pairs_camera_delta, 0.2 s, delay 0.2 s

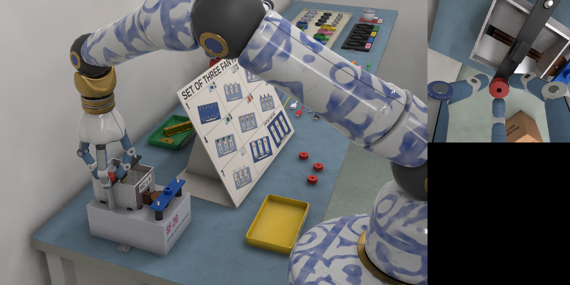R -210 65 1016, 1 87 50, 91 20 -37, 31, tips 0 -23 146, 20 12 147, -20 12 146. Base. Camera 714, 0 -87 -49

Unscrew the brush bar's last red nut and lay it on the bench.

position x=+0 y=-1 z=+1 rotation rx=-0.1 ry=+2.5 rz=+1.4 grip=-1 thumb thumb_x=+0 thumb_y=+1 thumb_z=+0 index index_x=-1 index_y=-1 index_z=+0 middle middle_x=+1 middle_y=-1 middle_z=+0 | base forward=+0 left=+0 turn_left=+0.0
